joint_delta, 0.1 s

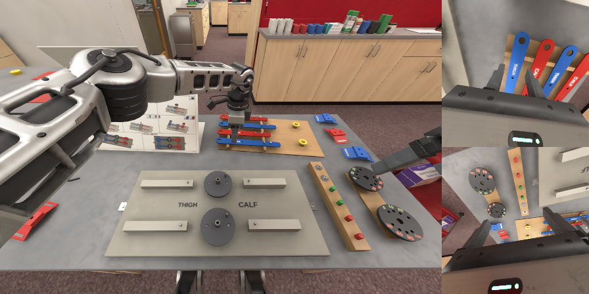R joints 108 100 -79 139 -78 101 -140, 275 -351 207, 22 0 -97, 0 100 0, 110. L joints 95 -8 -112 47 -71 77 137, 527 -50 59, 0 1 -100, 99 -10 0, 44. Torso joints 336. Base. Head 0 47. Camera 120 0 428, 68 0 -73, 0 -100 0

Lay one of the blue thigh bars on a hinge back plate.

R500500500500500500500500 L474494489488489480498500 B500500500
